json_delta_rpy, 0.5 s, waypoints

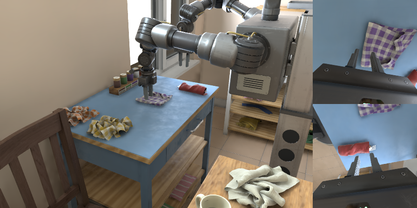R 502 -210 923, 0 0 -100, 100 1 0, 30. L 580 55 810, 0 -5 -100, 1 -100 5, 34. Base. Camera -118 1179 1385, 45 -78 -43, -87 -50 -1

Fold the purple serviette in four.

{"right": {"position": {"x": 0.1, "y": 0.1, "z": -0.1}}, "left": {"position": {"x": 2.1, "y": -3.1, "z": -35.9}, "rotation": {"roll": -0.4, "pitch": -0.2, "yaw": -0.5}}, "base": {"forward": 0.1, "left": 0.0, "turn_left": 0.0}}
